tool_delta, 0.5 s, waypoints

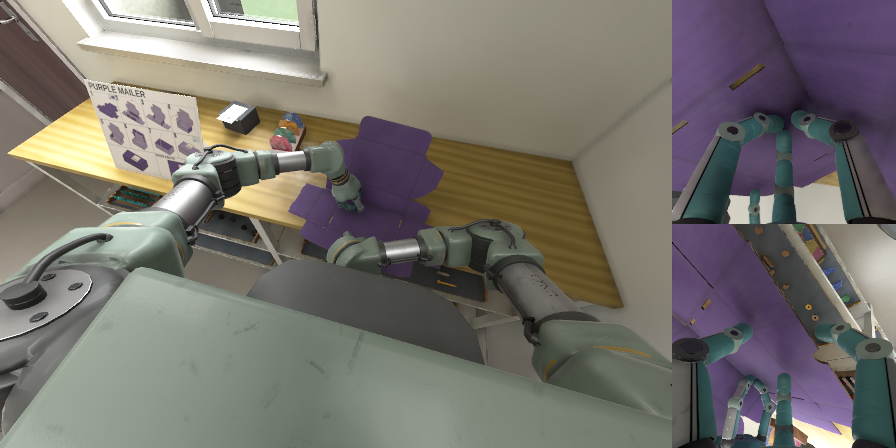R 77 644 286, 21 87 45, -97 22 2, 74, tips 0 -46 147, 39 23 147, -38 22 147. L 71 643 454, 38 93 -3, 40 -13 91, 11, tips 0 18 148, 8 -5 144, -12 -7 147. Base. Head 15 59. Camera 660, 0 86 51, 100 0 0

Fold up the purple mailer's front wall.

R465475485483506516489t500500500i500500500m500500500 L507496512501501500527t500497499i539484509m500500500 B500500500 E499500
